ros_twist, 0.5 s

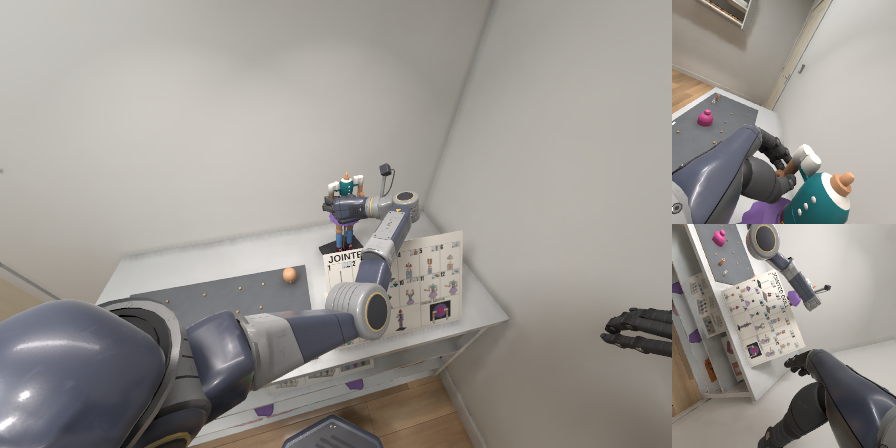R 359 -364 374, 30 -17 -94, 51 86 0, 96, tips 15 -12 123, 21 106 124, 4 106 125, -13 107 122, -28 104 102. L 645 247 302, 59 70 -40, 75 -66 -4, 11, tips 16 -34 125, 23 -61 126, 5 -60 125, -11 -43 56, -22 -42 51. Base. Camera 111 28 729, 69 27 -68, 36 -93 0

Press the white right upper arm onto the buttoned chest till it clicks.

right_twist: {linear: {x: 0.000, y: 0.000, z: 0.000}, angular: {x: 0.00, y: 0.00, z: 0.00}}
right_gripper: {position: 0.096}
right_thumb: {thumb_x: 0.000, thumb_y: 0.000, thumb_z: 0.000}
right_index: {index_x: 0.000, index_y: 0.000, index_z: 0.000}
right_middle: {middle_x: 0.000, middle_y: 0.000, middle_z: 0.000}
right_ring: {ring_x: 0.000, ring_y: 0.000, ring_z: 0.000}
right_little: {little_x: 0.000, little_y: 0.000, little_z: 0.000}
left_twist: {linear: {x: 0.000, y: 0.000, z: 0.000}, angular: {x: 0.00, y: 0.00, z: 0.00}}
left_gripper: {position: 0.024}
left_thumb: {thumb_x: -0.001, thumb_y: 0.020, thumb_z: 0.002}
left_index: {index_x: -0.001, index_y: -0.016, index_z: 0.002}
left_middle: {middle_x: 0.002, middle_y: -0.018, middle_z: 0.001}
left_ring: {ring_x: -0.001, ring_y: 0.001, ring_z: 0.007}
left_little: {little_x: 0.001, little_y: 0.004, little_z: 0.006}
cmd_vel: {linear: {x: 0.000, y: 0.000}, angular: {z: 0.000}}
